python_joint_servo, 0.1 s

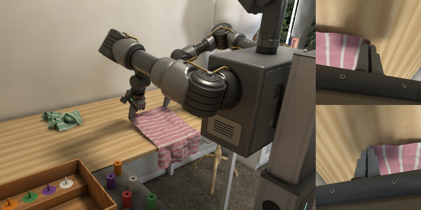R joints 102 12 -123 89 -56 -9 80, 632 -136 836, 36 -2 -93, -93 5 -36, 2. L joints 103 8 -124 88 -54 -7 77, 629 96 837, 36 -2 -93, 93 -5 36, 3. Torso joints 666. Base. Camera -348 790 1392, 69 -61 -39, -65 -76 4
right.servo_j([1.785, 0.212, -2.152, 1.562, -0.976, -0.152, 1.405])
right.gripper.move(0.002)
left.servo_j([1.790, 0.146, -2.157, 1.541, -0.935, -0.130, 1.341])
left.gripper.move(0.003)
torso.move(0.666)
base.move(0.000, 0.000, 0.000)

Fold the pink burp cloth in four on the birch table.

right.servo_j([1.758, 0.187, -2.175, 1.420, -0.919, -0.145, 1.314])
right.gripper.move(0.000)
left.servo_j([1.751, 0.114, -2.158, 1.390, -0.906, -0.130, 1.246])
left.gripper.move(0.005)
